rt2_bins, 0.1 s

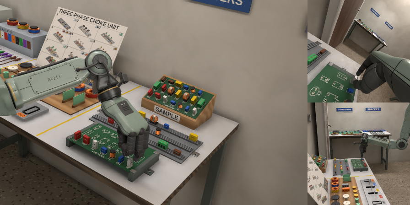R 553 -57 75, 2 -6 -100, 41 -91 6, 7, tips 20 38 148, 21 75 150, 8 53 88, -13 49 79. Base. Camera 213 -753 628, 44 78 -45, 89 -43 12

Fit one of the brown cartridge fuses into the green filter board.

0 133 129 131 128 128 136 230 128 128 128 128 128 128 128 128 128 128 128 128 128 128 128
